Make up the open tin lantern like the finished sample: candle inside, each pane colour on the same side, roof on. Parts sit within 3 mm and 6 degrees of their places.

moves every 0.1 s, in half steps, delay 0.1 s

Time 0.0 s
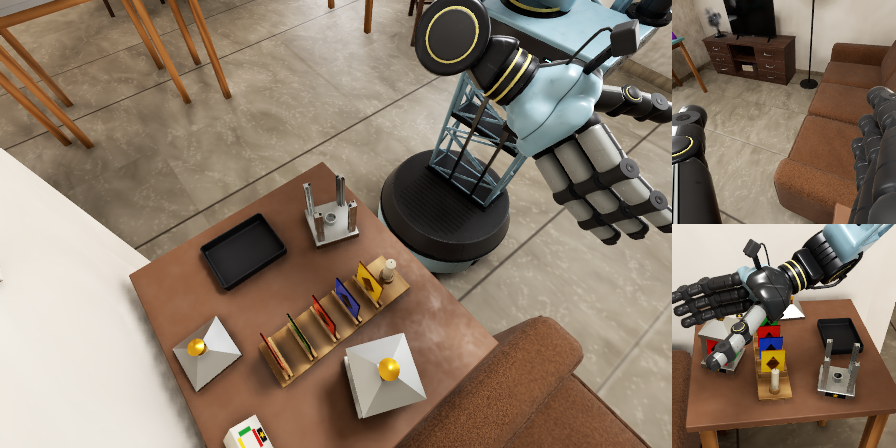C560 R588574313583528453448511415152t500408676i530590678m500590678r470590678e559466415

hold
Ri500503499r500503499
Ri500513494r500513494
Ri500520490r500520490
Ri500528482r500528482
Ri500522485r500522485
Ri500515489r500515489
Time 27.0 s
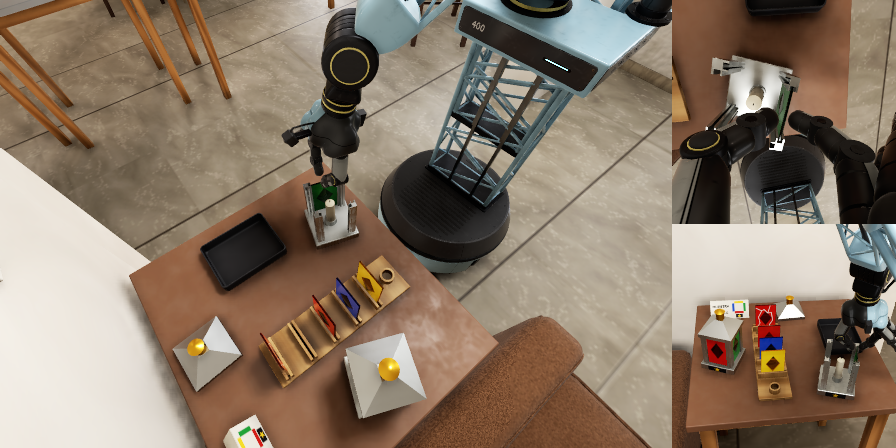C560 R488634360480598498447491584011t500481676i530616665m500516678r470617664e585487368

R511498431502436494500t500499500i500505495m500501500r500505496
R512502415499438494500i500504496e481504504
R515506403499440494500r500503498e483512496
R517508399498442496500e480516494
R515508403497444498500
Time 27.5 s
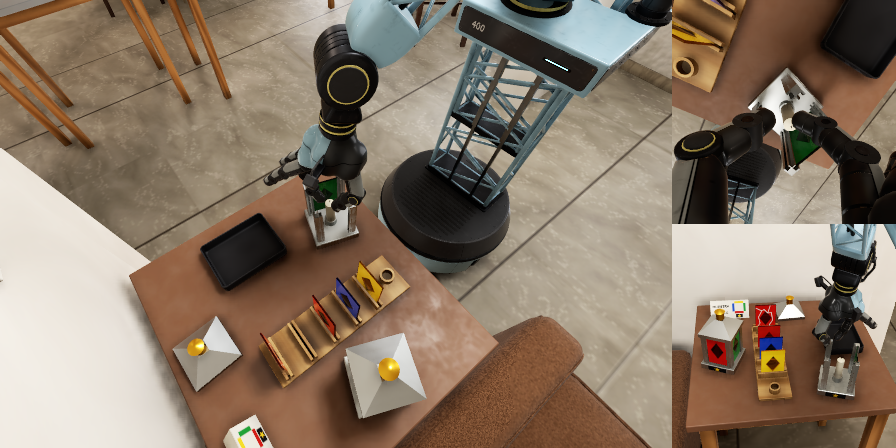C560 R491634340488599491409493542016t500479676i530624658m500518678r470625657e580486371

R514508412495442497500
R512510418494438498500r500501499
R512510422493438500500
R512508422492438502500
R513508420490438501500
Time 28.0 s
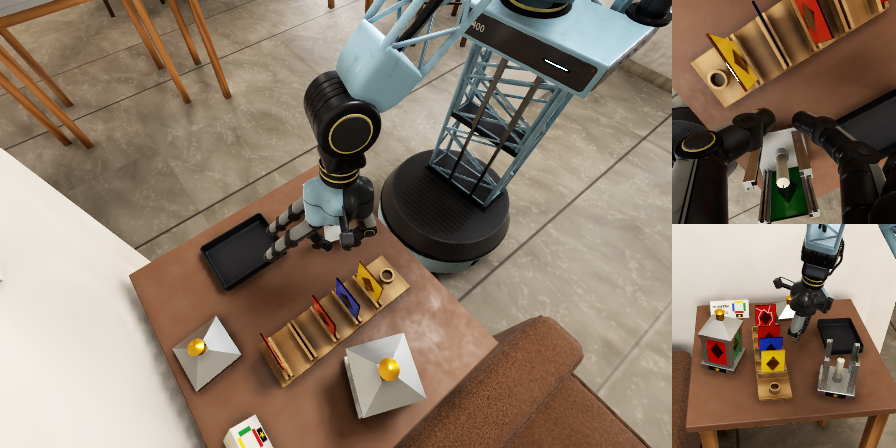C560 R495637317497599485401495488016t500479676i530624657m500518678r470623658e573490370

R511510424490440501500r500502498
R509508437492450502500
R509504453492462502500e481516497
R504502474494480501500e489508498
R500502493
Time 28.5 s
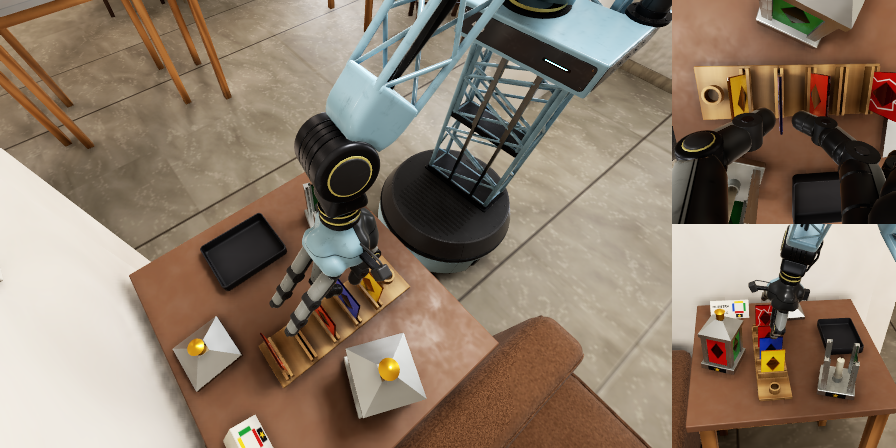C560 R499638299504598479418491443016t500479676i530624657m500518678r470623659e565495369

hold
hold
R502516504
R505534508
R504544505
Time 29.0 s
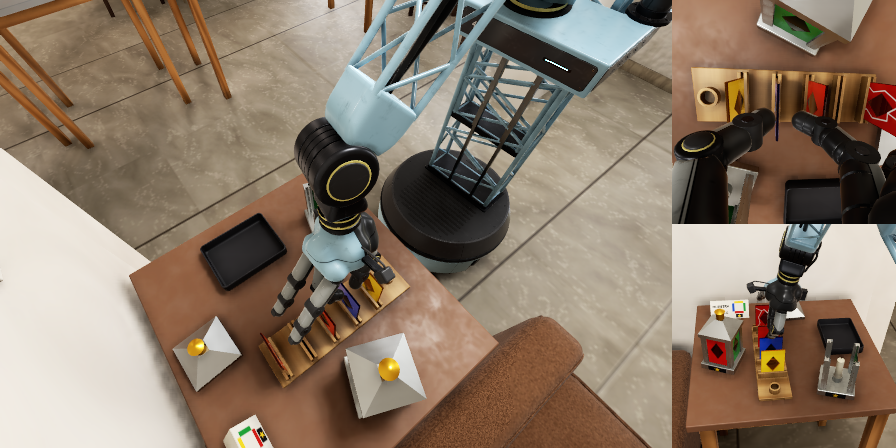C560 R499640298505597478420490441016t500479676i530624657m500518678r470623659e564496369

R503540502
R502526501
hold
hold
R500498500
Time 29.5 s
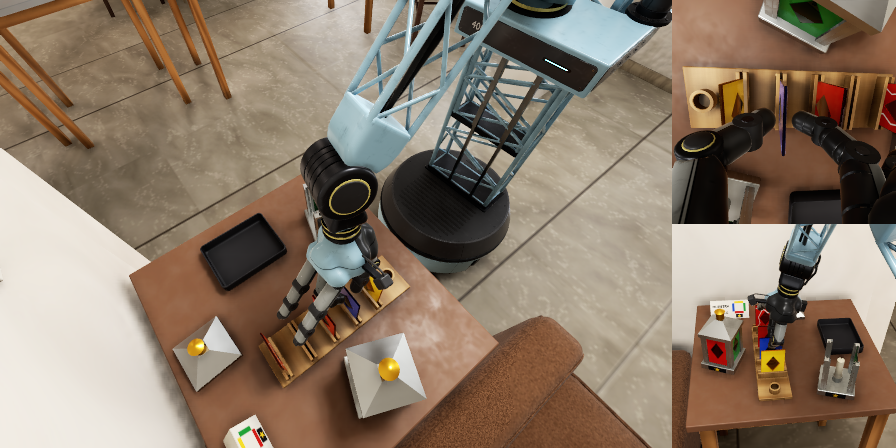C560 R500648299505597478420490441016t500479676i530624657m500518678r470623659e561500367

Rt500502500m500499500r500502498
Rt500505500m500496500
hold
Rt500505500m500496500
Rt500505500m500496500
Rt500505500m500496500
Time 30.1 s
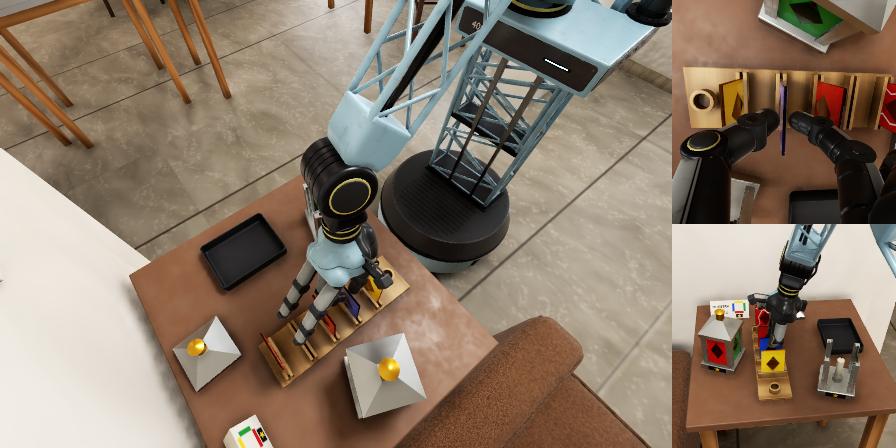C560 R500648299505597478420490441007t500484676i530624657m500514678r470622660e561499367

Rt500505500m500496500
Rt500505500m500495500
Rt500501500m500499500
Rt500502499i500496503m500496498r500500499
R500496500i500494505r500498501
R500474500t500504499i500494505m500494498r500497502
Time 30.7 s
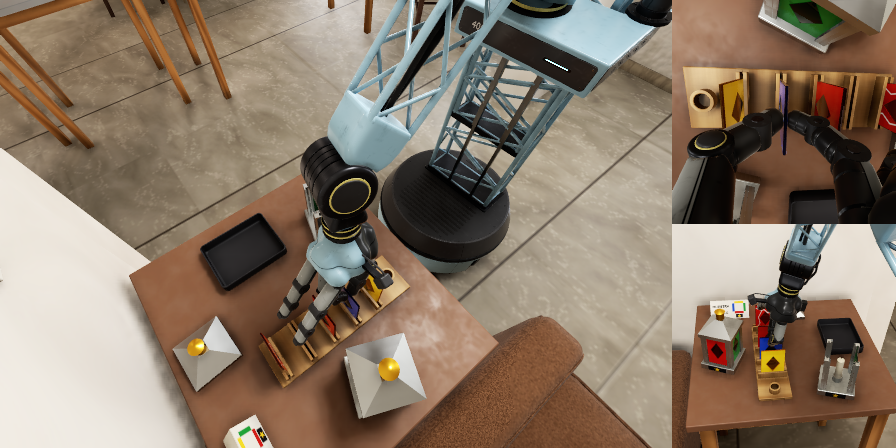C560 R500648299505597478420490441000t500488676i530624658m500512678r470621660e561499368

R499448502500508500500i500495504r500499501
R500436507498530499500i500494505
R501440517498552499500t500504498i500494505r500503498
R499444531498564499500i500494504e566454509
R501444543498568499500e569454511
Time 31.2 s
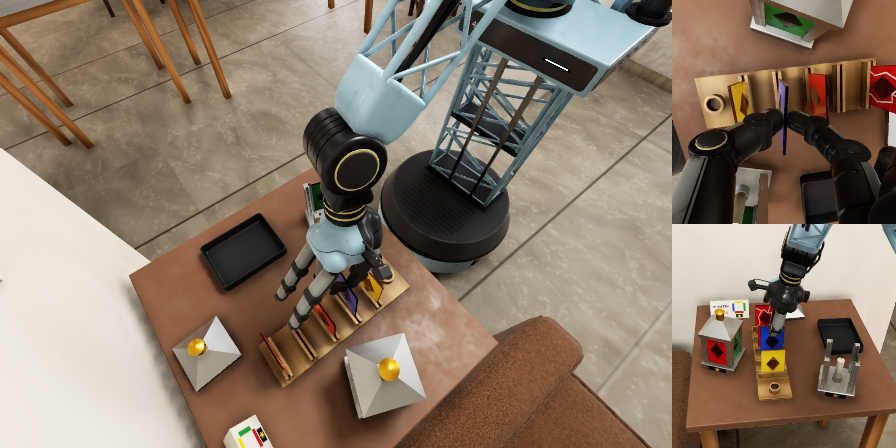C560 R500636301500597476409490459000t500489676i530615665m500511678r470617664e568492370

R498446558497568501500e569454515
R496450569497568501500
R496454573497568501500
R497458572500568500500
R496460569500568500500
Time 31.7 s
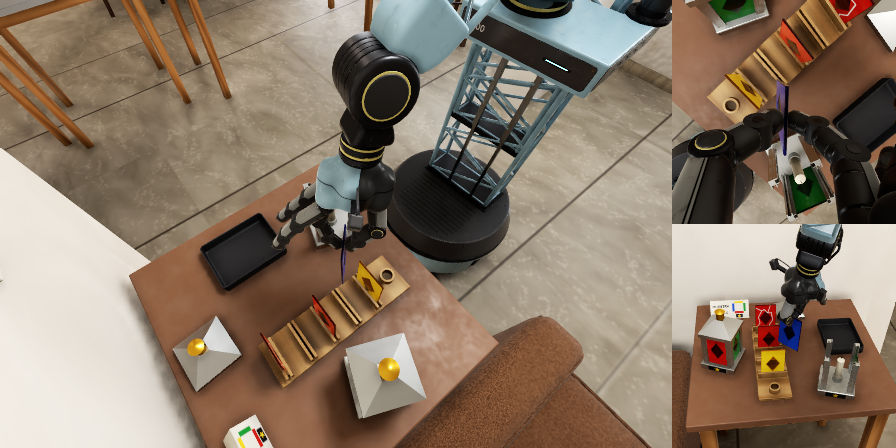C560 R498622316486596477402491519000t500489676i530611667m500511678r470617664e584480375

R496460569499568502500
R495458575501568503500e579494488
R494458579501568503500e578504481
R496472569501568503500
R496486554503566502500
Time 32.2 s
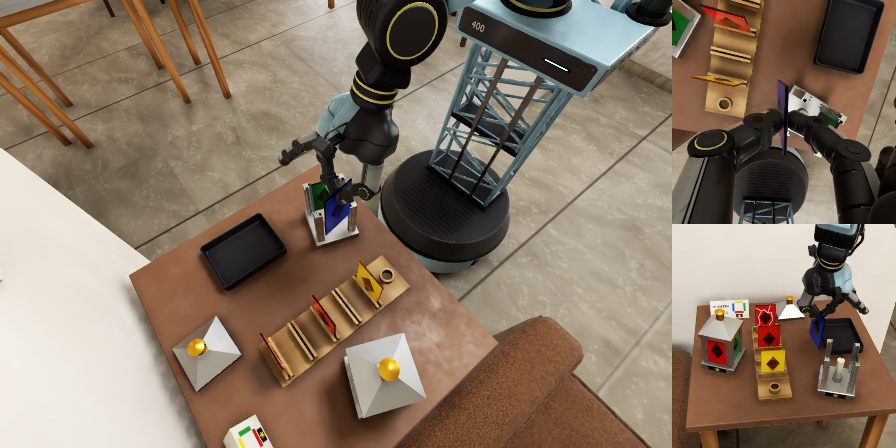C560 R497611335474596487432492573000t500489676i530611667m500511678r470617664e602476376

R498502532503556502500
R499510513503544502500
R500510504502524501500
R498504503502508501500
R499500502
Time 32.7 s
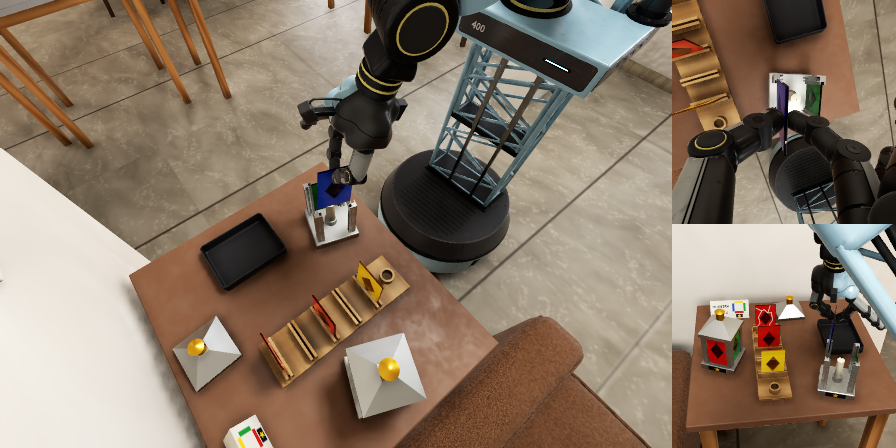C560 R496611343470595499470491595000t500489676i530611667m500511678r470617664e613484366

hold
hold
R500506500502500504500
R501510498506502506500
R504514498504502505500
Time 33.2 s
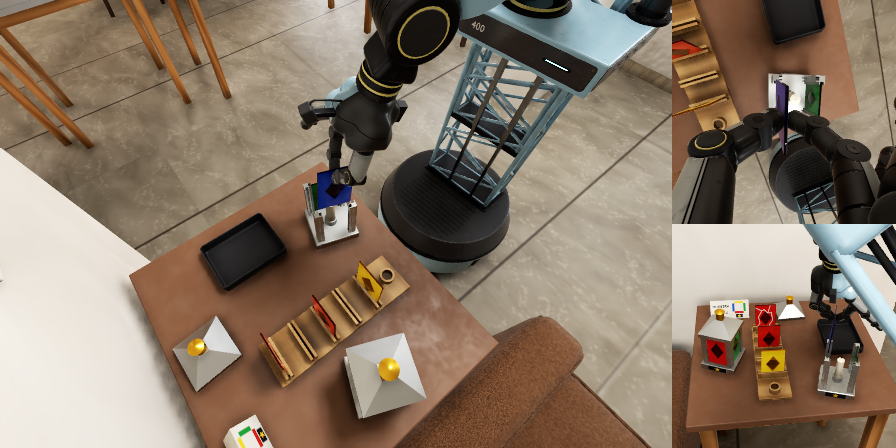C560 R496611343468595500470490595000t500489676i530611667m500511678r470617664e614485365

R501514498
R501514503
R503514502
R506512502
R505510503
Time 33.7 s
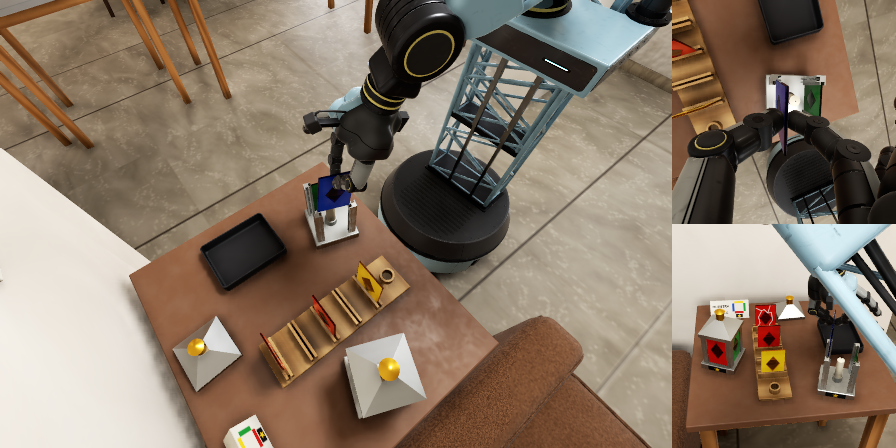C560 R497615343466594502471488595000t500489676i530611667m500511678r470617664e616488363

R503508502
R500510500
R494512498502500497500
R488518497504500490500
R486526496503500488500
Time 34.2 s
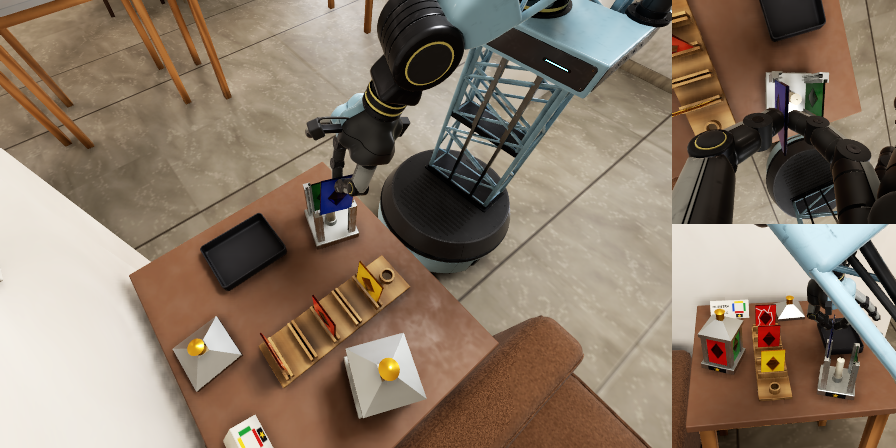C560 R497618343467594503471487595000t500489676i530611667m500511678r470617664e615489362

R486536496502500489500
R492552497502500494500
R496564500e474536474
R500574500503500499500e481542471
R500572500503500502500e483544470
